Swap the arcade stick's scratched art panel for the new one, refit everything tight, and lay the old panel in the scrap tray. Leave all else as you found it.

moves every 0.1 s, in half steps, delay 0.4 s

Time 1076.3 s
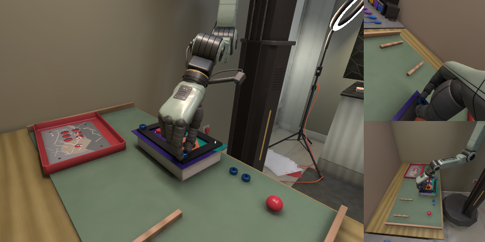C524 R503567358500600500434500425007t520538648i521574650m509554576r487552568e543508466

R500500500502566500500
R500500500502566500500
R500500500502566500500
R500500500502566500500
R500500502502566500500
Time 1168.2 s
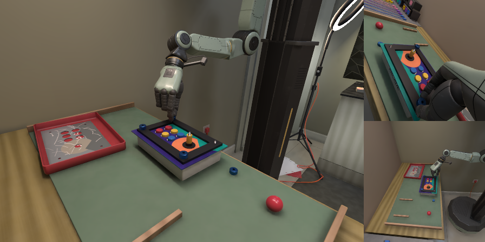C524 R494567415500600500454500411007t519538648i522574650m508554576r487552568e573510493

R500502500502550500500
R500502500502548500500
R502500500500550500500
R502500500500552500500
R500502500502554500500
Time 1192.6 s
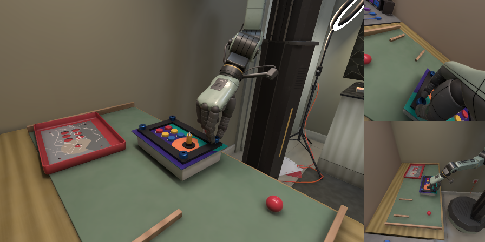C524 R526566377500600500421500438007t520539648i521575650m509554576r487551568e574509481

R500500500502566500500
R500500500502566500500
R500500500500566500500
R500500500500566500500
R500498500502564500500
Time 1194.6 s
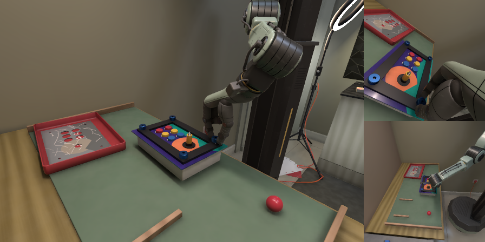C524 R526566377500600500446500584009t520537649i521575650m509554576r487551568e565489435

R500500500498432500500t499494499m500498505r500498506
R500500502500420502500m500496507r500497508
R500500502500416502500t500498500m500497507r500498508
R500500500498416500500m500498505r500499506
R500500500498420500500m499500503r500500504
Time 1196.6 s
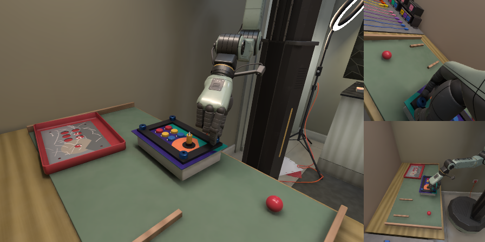C524 R526566377500600500470500404017t519531649i520581650m508552590r487548580e571509483

R500500500500440498500
R498500500502436498500
R498500500502430500500
R500500500500426500500
R500500500500422500500
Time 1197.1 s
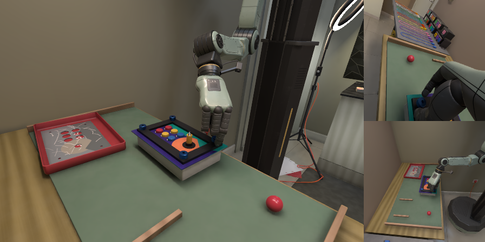C524 R526566377500600500524500403017t519531649i520581650m508552590r487548580e564507476

R500500500502418500500
R500498500504416500500
R498498500502422500500
R500500500502436500500
R502500502502462500500
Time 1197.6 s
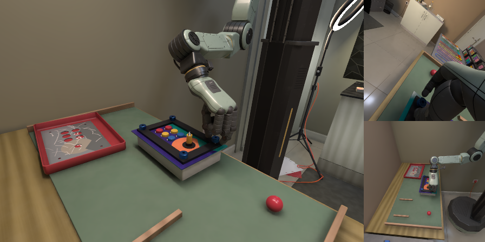C524 R526566377499600499577500437017t519531649i520581650m508552590r487548580e550499459

R500498502502486500500
R500498502
hold
Rt500501500
Rt500505500i500496500
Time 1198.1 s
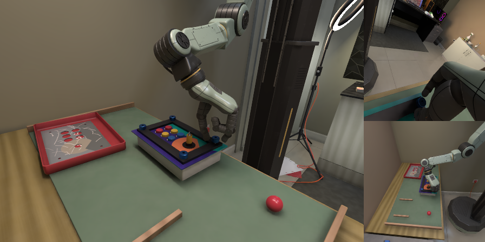C524 R526566377500600499599500487017t519531649i520581650m508552590r487548580e543489445

hold
R500500500500504500500t500505500i501496500
R500500500500506500500t500504500i501495500
R500500500500508500500t500504500
R500500500500512500500t500499500i500496500
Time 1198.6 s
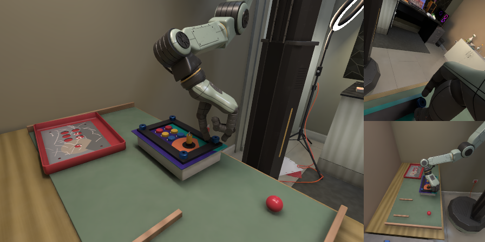C524 R526566377500600500599500488013t519534649i520579650m508552590r487548580e543489445

R500500500500520500500t500502499i500498499
R500500500500530500500t501507498i501494498m500500497r500500498
R500500502500540500500t501513497i501490497m500499496r500500496
R498500502500548500500t502514497i501489497
R500500500498556500500m500500496r500500496
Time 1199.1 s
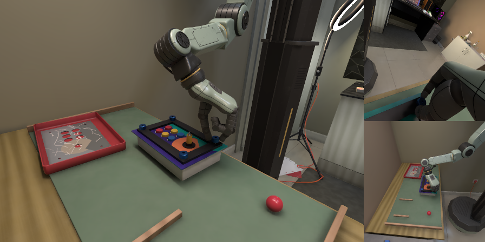C524 R526566377500600500598500479008t519536649i521575650m508552590r487548580e544491448

R500500500498562500500i502488497m500500496r500500497
R500500500500564500500m500500496r500500497
R500500500500566502500m500500496r500501497
R500500500500566502500
R500500500498564500500m500500496r500501497
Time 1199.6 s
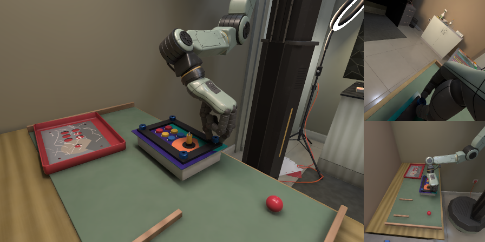C524 R526566377500600500578500438005t518539649i521574650m508552585r487548575e552500462

R500500500498564500500
R500500502500562502500t503512496m500501497r500501497
R500502502500560502500
R500502500500558500500
R500500500500554500500m500501498r500502499
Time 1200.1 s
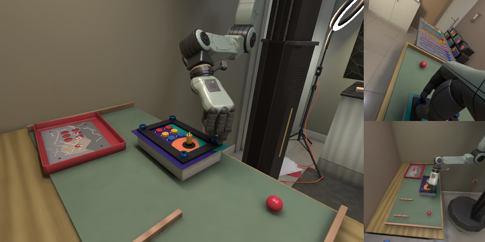C524 R526566377501600500521500402005t518539649i522574650m508552578r487549570e564507476

R500500500500554502500
R500500500500552502500
R500500500500552500500
R500500500500552500500
R500500502500552500500
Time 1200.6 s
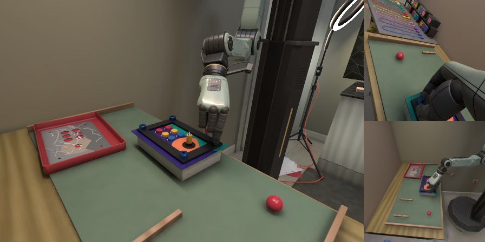C524 R526566377500600500466500406006t519539648i521574650m508554576r487552568e572509483

R500500500500552500500
R500500500502556500500
R500500500502558500500
R500500500500560500500
R500500500500564500500
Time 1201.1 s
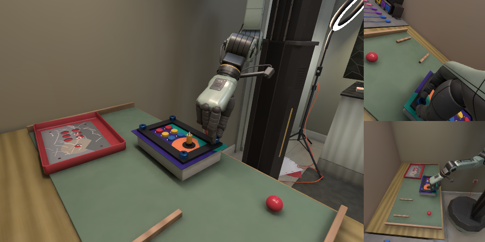C524 R526566377500600500425500434006t519539648i522574650m508554575r487552568e574509482

R500500500502566500500
R500500500502566500500
R500500500502564500500
R500500500502564500500
R498500500500566500500t503512497
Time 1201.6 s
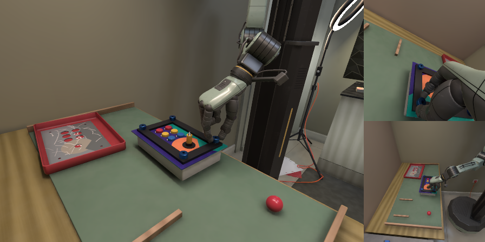C524 R526566377500600499401500488006t519539648i522574650m508554575r487552568e573506470

R498500500500566500500
R500500500502564498500
R500500500502564498500
R500500500500560498500
R500500500500548498500
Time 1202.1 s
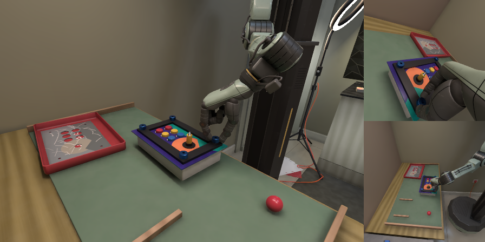C524 R526566377499600499413500549007t519538648i522573650m508554575r487552568e570499450

R500498500500530500500
R498498500500512500500t504510497i501491497
Rt503507498i500495498
R500500500t503505499i500496499m500500501r500499500
Rm500500502r500499501
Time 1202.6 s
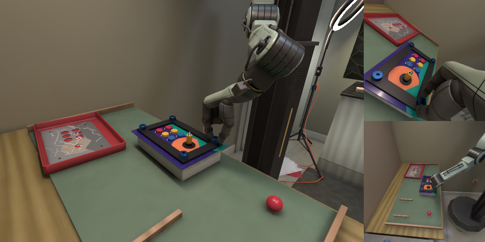C524 R526566377499600500446500584006t519538648i522573650m508554575r487552568e565489436

Rt501503500i500498500m500500501
R500500502500498500500t499500500i500499500m500500499r500501500
R500500502500492500500i500500499
R500500500500484500500t500499499
R500500500500468500500i500501500
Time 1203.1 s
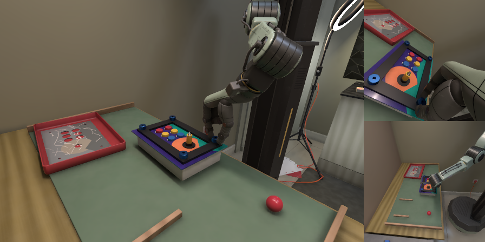C524 R526566377500600500447500585008t520538649i521575650m508554577r487551568e565489435

R500500500500448500500t500499500i500501500
R500500502500432500500t500497500i500502500
R500500502500422500500
R500500502498416500500t500498500i500502500m500498504r500498504
R500500500498418500500m500499507r500497507
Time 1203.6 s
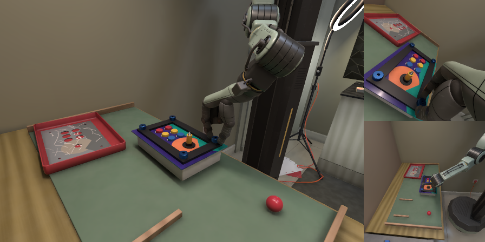C524 R526566377500600500431500573010t520536648i521576650m508554575r487552568e568494442

R500500500498420502500m500501509r500497508
R500500500498422502500m500500509r500498507
R500502500498430500500i499501500r500499505
R500500500498436500500m500499504
R500500500498438500500m500500503
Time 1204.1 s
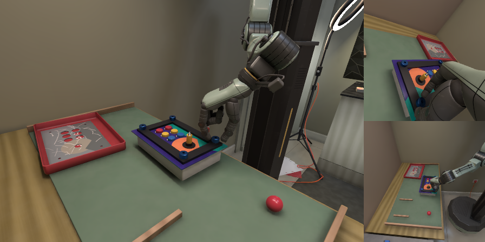C524 R526566377501600501400501505013t519533648i521578650m508552580r487550573e573505466

R500500500498440498500r500500501
R500500500498446498500
R500500500498448500500
R500502500498450500500
R498500498498450498500
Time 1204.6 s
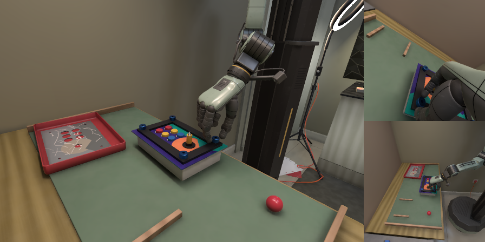C524 R526566377500600501417500444014t519533648i520579650m508552589r487548579e573509481

R498500500500448498500
R500500500500448500500
R500500500498450500500
R500500500500450500500
R500500500500446500500
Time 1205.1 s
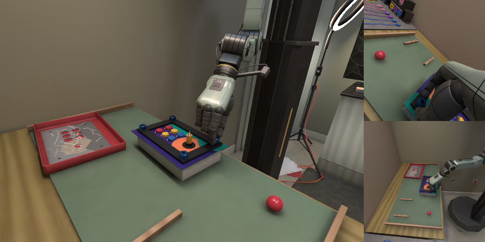C524 R526566377500600501460500409014t519533648i520579650m508552589r487548580e572509484

R500500500500442498500
R498500500500440498500
R498500500500438500500
R500500500502432500500
R500500500502426500500
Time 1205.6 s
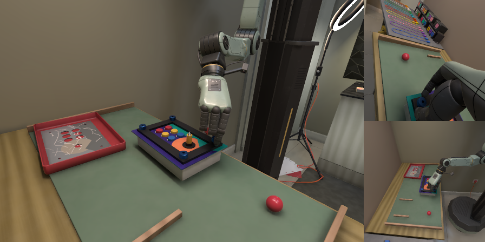C524 R526566377500600500504500400014t519533648i520579650m508552589r487548580e566508478

R498500500502422500500
R498500500502418500500
R500500500502414498500
R500500500502422498500
R500498500502432500500
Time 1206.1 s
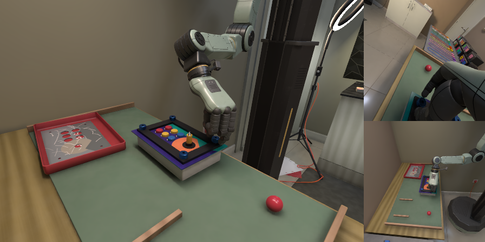C524 R526566377499600500570500429014t519533648i520579650m508552589r487548580e553501464

R502498502502458500500
R500498502502484500500
hold
hold
R500500500500502500500
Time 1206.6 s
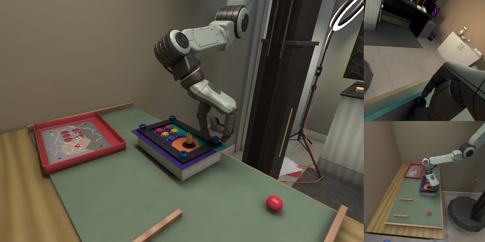C524 R526566377500600499599500485014t519533648i520579650m508552589r487548580e543489445

Rt500504500i500496500
R500500500500504502500
R500500500500506502500t500504500i501496500
R500500502500508500500t500504500i501496500
R500500500500512500500i501496500
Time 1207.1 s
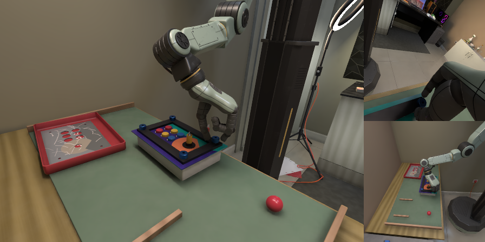C524 R526566377500600500599500487014t519533648i520579650m508552589r487548580e542488445

R500500500500522500500t500501500i500498500
R500500500500530500500t501505498i501494498m500500498r500500498
R500500500500540500500t501510497i501490497m500499496r500500496
R500502500500550500500t502510497i501491497
R500500500498558500500t501505499i500495499m500500496r500500496
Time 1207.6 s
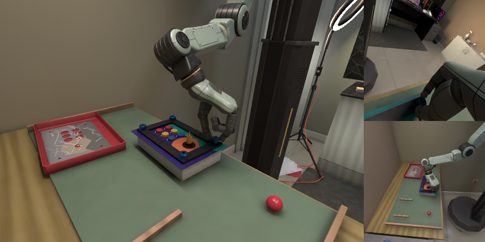C524 R526566377500600500598500478007t519537649i521575650m508552589r487548580e544491448

R500500500498562500500t501504499i500496499m500500496r500500497
R498500502500564500500t501506499i500495499m500500496r500500497
R498500500500566500500t501507498i501493498m500500496r500501497
R500500500498566502500t501508498i501491497m500500496r500501497
R500500500498564502500t501509498i501490497m500500496r500501497
